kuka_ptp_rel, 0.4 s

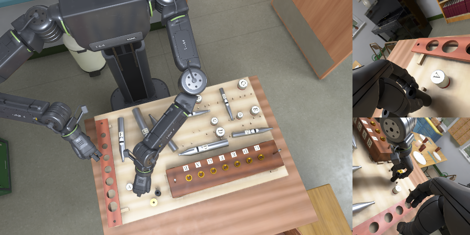R joints 79 64 -86 127 56 -61 48, 473 -180 193, 0 0 -100, 92 39 0, 35, tips 13 16 104, 20 63 105, 5 63 105, -8 34 56, -18 33 50. L joints 70 7 -90 61 53 -47 36, 626 -61 66, 0 0 -100, -87 50 0, 14, tips 13 -26 104, 20 -53 105, 6 -52 105, -8 -34 48, -18 -34 43. Torso joints 872. Base. Camera 753 55 1133, -32 8 -94, 27 96 -1

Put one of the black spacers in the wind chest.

R: PTP_REL {A1 -0.48, A2 -10.97, A3 -0.29, A4 -9.55, A5 -2.44, A6 -1.57, A7 2.92}
R: GRIP(35.2)
L: PTP_REL {A1 4.65, A2 9.05, A3 1.27, A4 15.09, A5 -0.77, A6 -8.32, A7 8.07}
L: GRIP(0.1)
L: SET_thumb({thumb_x 0.6, thumb_y -2.6, thumb_z -1.4})
L: SET_index({index_x 0.3, index_y 1.2, index_z 0.0})
L: SET_little({little_x -0.3, little_y -0.9, little_z -0.8})
SET_torso({t1 0.8})
